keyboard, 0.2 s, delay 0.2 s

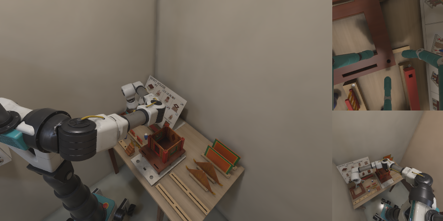R -168 976 920, 12 99 12, 99 -12 -1, 64, tips 0 -38 199, 33 19 200, -33 19 200. Base. Camera 1037, 5 69 72, 100 -7 0

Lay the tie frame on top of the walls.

-
